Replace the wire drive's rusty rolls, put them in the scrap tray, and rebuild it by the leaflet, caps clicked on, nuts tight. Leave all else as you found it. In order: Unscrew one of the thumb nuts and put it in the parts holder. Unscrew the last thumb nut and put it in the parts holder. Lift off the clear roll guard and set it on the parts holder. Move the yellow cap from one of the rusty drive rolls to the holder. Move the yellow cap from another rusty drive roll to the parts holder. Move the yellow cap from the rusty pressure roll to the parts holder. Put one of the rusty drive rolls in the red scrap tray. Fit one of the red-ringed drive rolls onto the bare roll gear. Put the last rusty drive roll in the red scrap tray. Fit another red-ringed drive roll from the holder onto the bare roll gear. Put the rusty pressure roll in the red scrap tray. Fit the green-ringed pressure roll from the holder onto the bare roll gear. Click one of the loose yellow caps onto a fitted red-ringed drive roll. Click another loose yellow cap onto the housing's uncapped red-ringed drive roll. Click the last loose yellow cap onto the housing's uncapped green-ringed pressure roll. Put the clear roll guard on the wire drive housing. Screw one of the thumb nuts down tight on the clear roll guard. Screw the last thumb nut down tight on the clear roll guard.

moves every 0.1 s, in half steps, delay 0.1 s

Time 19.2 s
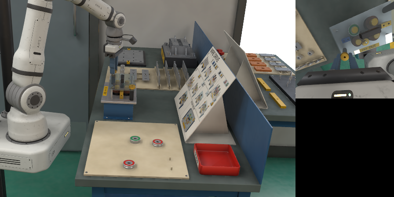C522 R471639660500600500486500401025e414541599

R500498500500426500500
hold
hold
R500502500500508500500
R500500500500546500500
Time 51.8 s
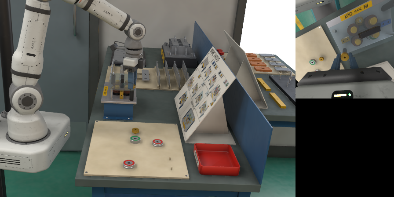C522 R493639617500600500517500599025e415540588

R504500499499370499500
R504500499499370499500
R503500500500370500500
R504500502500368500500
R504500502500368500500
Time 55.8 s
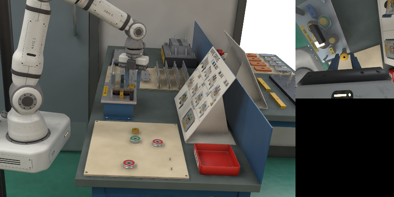C522 R494639617500600500594500465035e415540588

R500500500500574500500
hold
hold
R501500499500500500500
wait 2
R501500499500452500500
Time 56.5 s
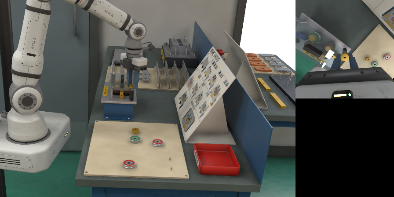C522 R493639617499600500570500428025e415540588

R501498499500406500500
R501498499500378500500
R501498499500372500500
R501498499500368500500
R501498499500368500500
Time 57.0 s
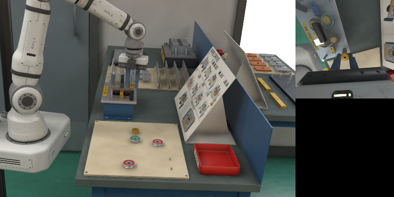C522 R493639617500600500600500494025e415540588

R501498499499370501500
R503498497499370501500
R503498497499370501500
R504500499500368500500
R503500500500368500500
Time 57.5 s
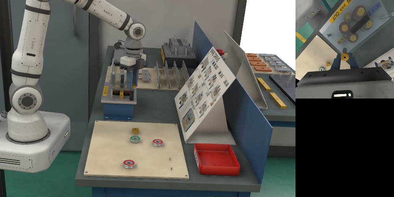C522 R493639617500600500549500587025e415540588

R503500500500370500500
R503500500499370501500
R503500500499368501500
R503500500500368500500
R503500500500370500500
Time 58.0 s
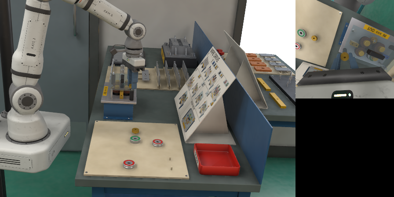C522 R493639617499600500442500582025e415540588

R503500500500370500500
R503498500500368500500
R503500500500368500500
R503500500500370500500
R501500501500370500500
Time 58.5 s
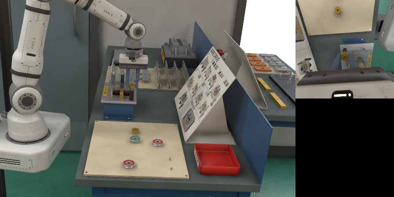C522 R493639617500600500401500483025e415540588

R501500501500370500500
R501500501499372501500
R501500501499384501510
R500500500499426501500
R500500500500470500500
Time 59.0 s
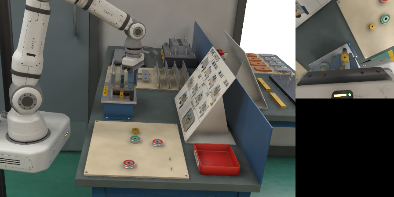C522 R493639617500600500469500405025e415540588

hold
R500498500500508500500
R500498500500546500500
R500500500500590500500
R500500500500618500500
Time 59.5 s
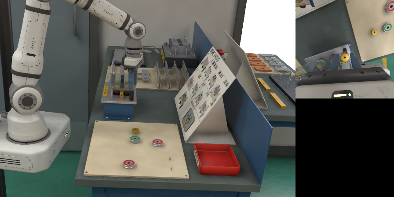C522 R493639617500600500471500404035e415540588

R500500500500626500500
R500500500501628499500
R500500500501628499500
R500500500500628500500
R500500500500628500500
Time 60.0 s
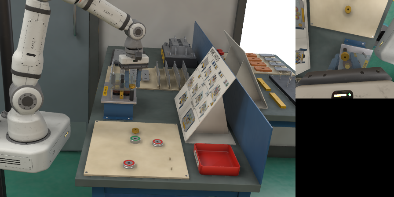C522 R493639617500600500402500480035e415540588

R500500500500630500500
R499498499500630500500
R500498500500628500500
R500500500500628500500
R500500500501628499500
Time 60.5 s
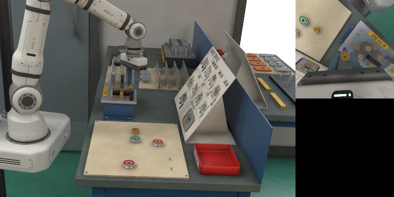C522 R493639617500600500440500580035e415540588

R500500500501628499500
R500500500500628500500
R500500500500628500500
R500500500500628500500
R500498500500630500500
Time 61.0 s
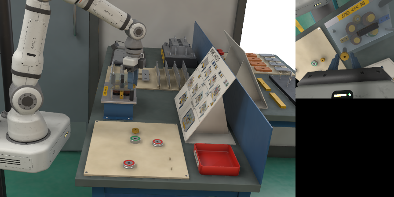C522 R494639617500600500545500589035e415540588

R500500500500630500500
R500500500499628499500
R499500499500628497500
R500498500500628497500
R500500500501626499500
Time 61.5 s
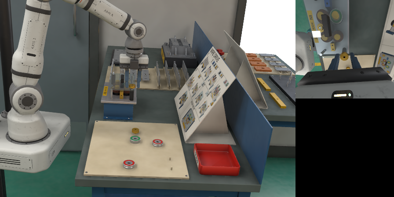C522 R493639617500600500600500498035e415540588

R500500500500614500465
R500500500500574500500
R500500500500530500500
hold
hold
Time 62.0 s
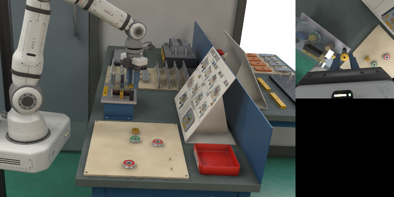C522 R493639617500600500570500428026e415540588

hold
R501500499500492500500
R501500499500452500500
R501500499500408500500
R501500499500382500500
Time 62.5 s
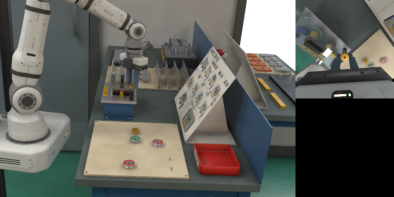C522 R493639617500600500583500444025e415540588

R501500499500374500500
R501500499500370500500
R501500499499368501500
R503500497499368501500
R503500497499368501500
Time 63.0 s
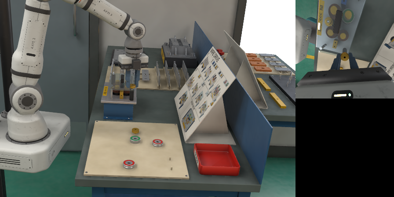C522 R493639617500600500588500548025e415540588

R503500497500370500500
R504500499500370500500
R504500499499370501500
R504500499499368501500
R503500500500368500500
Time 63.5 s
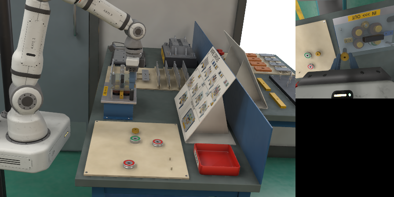C522 R493638617499600500495500600025e415540588

R503500500499370499500
R503500500499370499500
R503500500500370500500
R503500500500370500500
R503500500500368500500
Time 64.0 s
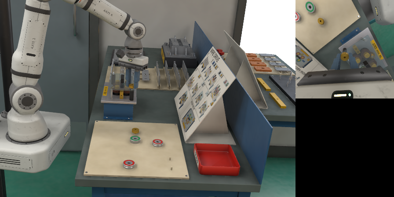C522 R493638617500600500408500539025e415540588

R503500500500368500500
R501500501500370500500
R501500501500370500500
R501500501499370501500
R500500500499374501500
